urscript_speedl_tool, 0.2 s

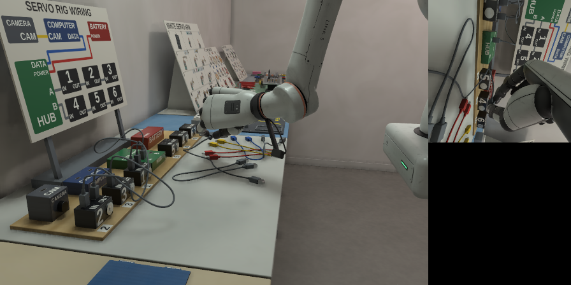R 2 255 1004, -16 47 87, -98 -15 -11, 0, tips 33 59 174, 31 87 179, 8 53 98, -14 52 85, -30 52 79. Base. Camera 344, 0 28 96, 100 -1 0

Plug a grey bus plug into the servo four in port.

speedl(in_tool([-0.046, 0.011, 0.057, -0.62, 0.36, 0.07]), a=5)
rq_move(255)
set_thumb([0.000, 0.000, 0.000])
set_index([0.000, 0.000, 0.000])
set_middle([0.000, 0.000, 0.000])
set_ring([0.000, 0.000, 0.000])
set_little([0.000, 0.000, 0.000])
set_base([0.000, 0.000, 0.00])
